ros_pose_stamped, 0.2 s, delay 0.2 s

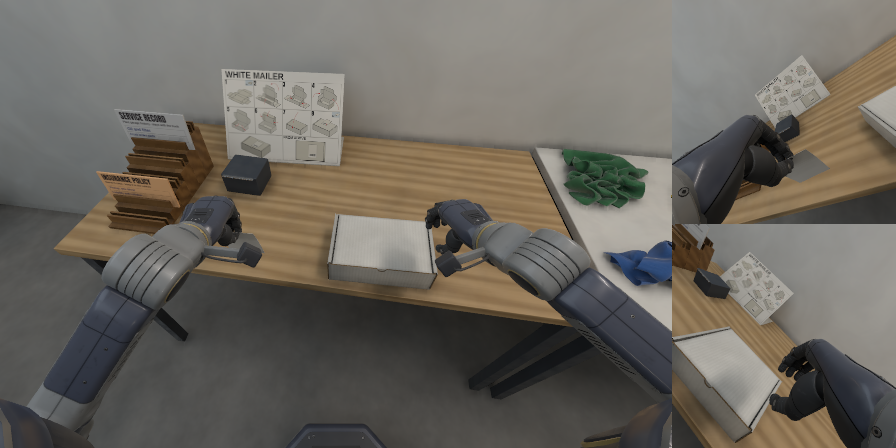R 479 -203 983, 33 7 -94, 92 20 34, 35, tips 15 22 124, 21 72 125, 4 72 125, -12 72 122, -27 74 109. L 471 200 1004, 37 0 -93, -93 0 -37, 0, tips 15 -39 123, 20 -50 125, 4 -52 124, -12 -47 121, -28 -50 109. Base. Head 0 49. Camera 111 1 1439, 66 0 -75, 0 -100 0
right_pose: {position: {x: 0.4787, y: -0.2028, z: 0.9828}, orientation: {x: 0.618, y: 0.767, z: 0.135, w: 0.109}}
right_gripper: {position: 0.0349}
right_thumb: {thumb_x: 0.0153, thumb_y: 0.0218, thumb_z: 0.1242}
right_index: {index_x: 0.0212, index_y: 0.0715, index_z: 0.1251}
right_middle: {middle_x: 0.0041, middle_y: 0.0720, middle_z: 0.1252}
right_ring: {ring_x: -0.0122, ring_y: 0.0721, ring_z: 0.1215}
right_little: {little_x: -0.0275, little_y: 0.0744, little_z: 0.1087}
left_pose: {position: {x: 0.4709, y: 0.1997, z: 1.0038}, orientation: {x: -0.695, y: 0.693, z: -0.135, w: 0.135}}
left_gripper: {position: 0.0000}
left_thumb: {thumb_x: 0.0147, thumb_y: -0.0392, thumb_z: 0.1233}
left_index: {index_x: 0.0203, index_y: -0.0501, index_z: 0.1248}
left_middle: {middle_x: 0.0044, middle_y: -0.0517, middle_z: 0.1241}
left_ring: {ring_x: -0.0117, ring_y: -0.0475, ring_z: 0.1209}
left_little: {little_x: -0.0281, little_y: -0.0497, little_z: 0.1095}
base: {forward: 0.0000, left: 0.0000, turn_left: 0.000}
head: {pan: 0.002, tilt: 0.851}

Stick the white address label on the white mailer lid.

right_pose: {position: {x: 0.4822, y: -0.2064, z: 0.9812}, orientation: {x: 0.601, y: 0.781, z: 0.130, w: 0.104}}
right_gripper: {position: 0.0348}
right_thumb: {thumb_x: 0.0155, thumb_y: 0.0218, thumb_z: 0.1242}
right_index: {index_x: 0.0212, index_y: 0.0723, index_z: 0.1251}
right_middle: {middle_x: 0.0040, middle_y: 0.0723, middle_z: 0.1251}
right_ring: {ring_x: -0.0122, ring_y: 0.0711, ring_z: 0.1216}
right_little: {little_x: -0.0274, little_y: 0.0733, little_z: 0.1087}
left_pose: {position: {x: 0.4732, y: 0.1869, z: 1.0019}, orientation: {x: -0.688, y: 0.700, z: -0.136, w: 0.134}}
left_thumb: {thumb_x: 0.0148, thumb_y: -0.0460, thumb_z: 0.1209}
left_index: {index_x: 0.0200, index_y: -0.0443, index_z: 0.1225}
left_middle: {middle_x: 0.0042, middle_y: -0.0498, middle_z: 0.1234}
left_ring: {ring_x: -0.0120, ring_y: -0.0480, ring_z: 0.1209}
left_little: {little_x: -0.0280, little_y: -0.0496, little_z: 0.1095}
base: {forward: -0.0001, left: -0.0005, turn_left: 0.000}
